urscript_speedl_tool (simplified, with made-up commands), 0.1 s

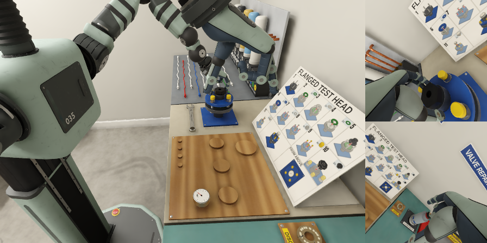R 80 146 278, -1 100 0, 99 1 -12, 61, tips 13 -11 103, 13 89 104, 5 37 62, -9 34 56. L 138 432 817, 0 100 -1, -95 0 -32, 56, tips 12 -5 104, 20 -74 106, 5 -74 105, -8 -33 55. Base. Camera 573, -4 59 81, 100 6 0

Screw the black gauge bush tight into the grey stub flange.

right: speedl(in_tool([-0.004, 0.002, 0.001, 0.00, 0.00, 0.00]), a=5)
right: rq_move(63)
right: set_thumb([0.000, 0.000, 0.000])
right: set_index([0.000, 0.000, 0.000])
right: set_middle([0.000, 0.000, 0.000])
right: set_ring([0.000, 0.000, 0.000])
left: speedl(in_tool([0.003, -0.008, -0.004, 0.03, 0.00, -2.01]), a=5)
left: rq_move(75)
left: set_thumb([0.000, 0.000, 0.000])
left: set_index([0.000, 0.000, 0.000])
left: set_middle([0.000, 0.000, 0.000])
left: set_ring([0.000, 0.000, 0.000])
set_base([0.000, 0.000, 0.00])
